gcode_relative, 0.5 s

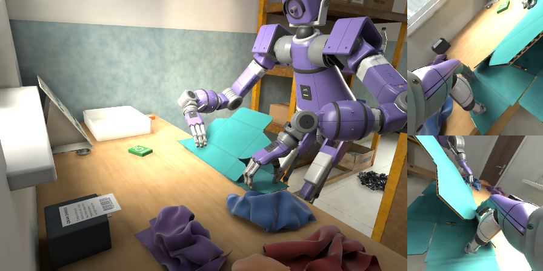R 502 -122 771, -6 33 -94, 40 87 28, 88, tips 11 -5 123, 19 100 125, 4 97 126, -13 97 122. L 497 227 757, 1 0 -100, -93 36 -1, 71, tips 15 -3 124, 21 -89 125, 4 -89 125, -13 -91 122. Base. Camera 1041 741 1155, -50 -80 -33, -85 53 2

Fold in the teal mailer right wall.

T1 G91 G1 X-0.2 Y0.2 Z-0.3 A-0.1 B0.1 C0.2 S88.6
T1 M100 (thumb) 3.1 2.0 1.3
T1 M100 (index) 1.3 -2.2 0.2
T2 G91 G1 X-0.2 Y-0.3 Z0.3 A0.0 B0.0 C0.0 S72.6
T2 M100 (thumb) -0.6 -1.1 0.9
T2 M100 (index) -0.9 -1.0 0.1
T2 M100 (middle) -0.5 -1.0 0.1
